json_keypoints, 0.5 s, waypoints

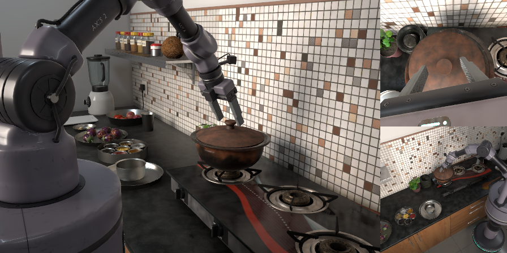R 630 317 274, 47 11 -87, 23 -97 0, 77. Camera -11 -653 559, 44 86 -26, 89 -46 0
{"arm": {"points": [573.6, 303.1, 378.5, 619.2, 363.7, 273.8, 641.8, 269.9, 273.7]}}

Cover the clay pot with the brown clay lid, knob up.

{"arm": {"points": [533.6, 292.3, 450.8, 575.1, 369.1, 346.0, 605.8, 243.1, 346.1]}}
